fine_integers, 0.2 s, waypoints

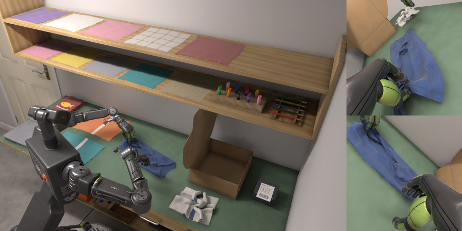R 405 -184 128, -1 -1 -100, 94 34 -2, 59, tips 15 10 124, 21 84 125, 4 84 125, -13 85 121, -27 87 109. L 547 140 55, 2 -15 -99, -20 97 -16, 2, tips 15 -40 123, 21 -58 126, 4 -57 125, -13 -53 122, -28 -55 109. Base. Camera -285 -1230 1384, 55 60 -58, 74 -67 0
40538,-18440,12781,-18096,-25645,284,5915,1476,992,12401,2104,8386,12538,376,8429,12532,-1289,8479,12125,-2713,8684,10937,54674,13974,5489,-3111,31110,-2455,237,1546,-4048,12267,2095,-5840,12559,398,-5732,12480,-1273,-5303,12179,-2788,-5477,10895,0,0,0

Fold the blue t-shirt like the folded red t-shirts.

40517,-18514,12770,-18170,-25560,294,5906,1485,968,12400,2101,8406,12538,380,8401,12537,-1283,8420,12126,-2701,8682,10937,54662,13910,5770,-3090,31052,-2589,0,1641,-5483,11734,1999,-4761,12172,398,-5233,12282,-1274,-5138,12181,-2782,-5473,10896,3,-14,-3
